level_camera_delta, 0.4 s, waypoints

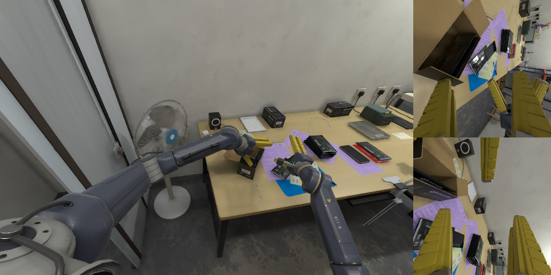R 385 539 597, -4 18 98, 33 -93 18, 110. L 266 571 599, 74 62 25, 59 -79 20, 110. Camera 747, 0 62 79, 100 0 0

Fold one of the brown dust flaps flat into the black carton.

R500500500 L511514529500500500500
